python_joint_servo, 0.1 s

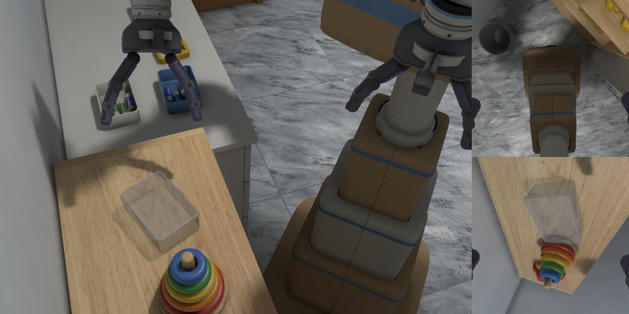R joints 128 2 125 128 72 -10 7, 404 -373 169, 56 25 -79, -69 67 -28, 126, tips 0 -74 146, 0 74 147. L joints 140 -13 -117 81 -56 53 -81, 347 -3 274, 0 0 -100, 0 -100 0, 126, tips 0 75 146, 0 -74 147. Torso joints 678. Camera 827 -15 721, -57 -28 -78, -44 90 0
right.servo_j([2.236, 0.028, 2.173, 2.228, 1.252, -0.169, 0.123])
right.gripper.move(0.126)
right.move_thumb(0.000, -0.074, 0.146)
right.move_index(0.000, 0.074, 0.147)
left.servo_j([2.442, -0.235, -2.042, 1.416, -0.980, 0.932, -1.408])
left.gripper.move(0.126)
left.move_thumb(0.000, 0.075, 0.146)
left.move_index(0.000, -0.074, 0.147)
torso.move(0.678)

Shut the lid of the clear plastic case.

finish()
